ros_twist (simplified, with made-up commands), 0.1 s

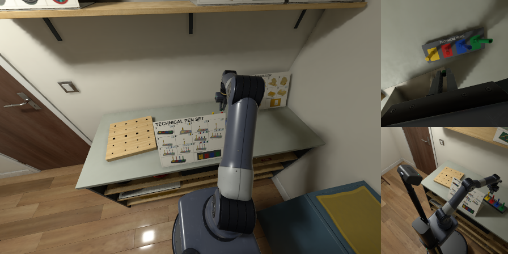R 629 -176 1026, 0 -1 -100, -8 -100 1, 12. Base. Head -9 49. Camera 18 140 1598, 64 -11 -76, -16 -99 0

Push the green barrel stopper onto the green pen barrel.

twist: {linear: {x: 0.019, y: -0.241, z: -0.003}, angular: {x: 0.03, y: -0.05, z: -0.09}}
gripper: {position: 0.000}
cmd_vel: {linear: {x: 0.000, y: 0.000}, angular: {z: 0.00}}
head: {pan: 0.00, tilt: 0.00}
